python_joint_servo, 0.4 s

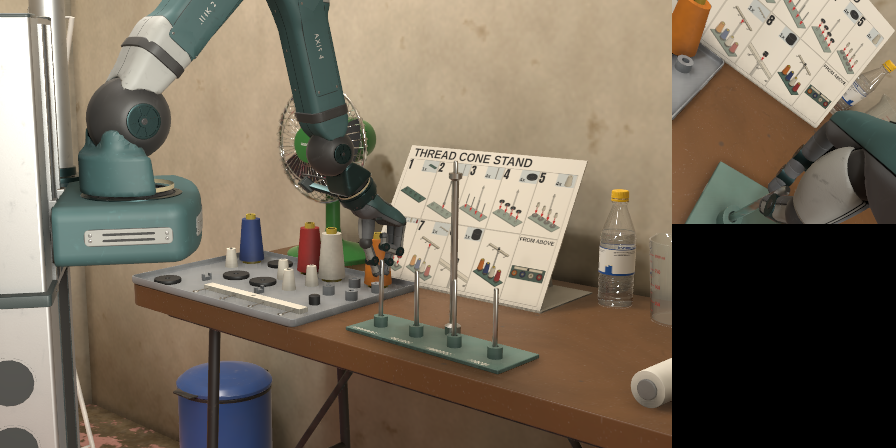R joints -24 32 134 -23 0, 463 194 850, 0 0 -100, 91 40 0, 0, tips 16 36 124, 17 54 126, 7 45 63. Torso joints 643. Base. Camera 114 -1384 1233, 17 97 -19, 99 -17 0
arm.servo_j([-0.414, 0.561, 2.342, -0.410, -0.003])
arm.gripper.move(0.000)
arm.move_thumb(0.016, 0.036, 0.124)
arm.move_index(0.017, 0.054, 0.126)
arm.move_middle(0.007, 0.045, 0.063)
torso.move(0.643)
base.move(0.000, 0.000, 0.000)

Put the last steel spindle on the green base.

arm.servo_j([-0.416, 0.578, 2.341, -0.425, -0.001])
arm.move_thumb(0.017, 0.041, 0.122)
arm.move_index(0.017, 0.048, 0.124)
